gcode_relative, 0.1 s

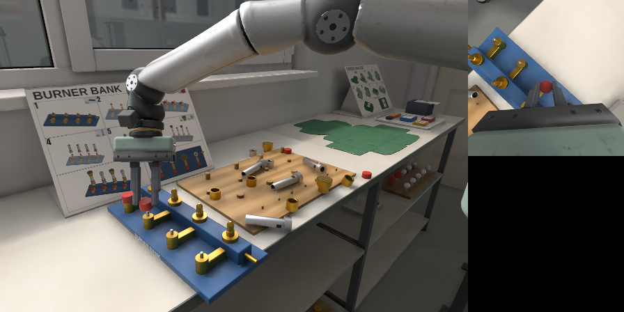R 632 -360 78, 14 39 -91, 94 -34 0, 24. Base. Camera 655 156 358, -35 -86 -36, -93 37 1

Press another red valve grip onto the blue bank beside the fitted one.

G91 G1 X0.0 Y0.0 Z0.0 A0.0 B0.0 C0.0 S0.7
